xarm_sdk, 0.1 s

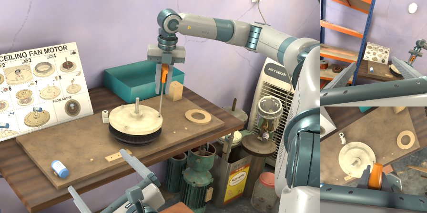R 554 -444 211, -1 0 -100, -93 -37 1, 23. L 502 202 307, 77 -63 -8, -55 -72 43, 128. Base. Camera 190 914 920, 23 -85 -48, -95 -31 10
right.set_servo_cartesian([554.2, -444.4, 211.5, 179.6, 0.2, -68.4])
right.set_gripper_position(154)
left.set_servo_cartesian([501.9, 201.9, 306.9, 100.3, -64.2, 41.4])
left.set_gripper_position(850)
base.move(0.0, 0.0, 0.0)

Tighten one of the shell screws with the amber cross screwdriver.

right.set_servo_cartesian([554.8, -444.6, 209.3, 179.7, 0.2, -71.0])
right.set_gripper_position(66)
left.set_servo_cartesian([502.0, 201.5, 306.9, 100.2, -64.2, 41.5])
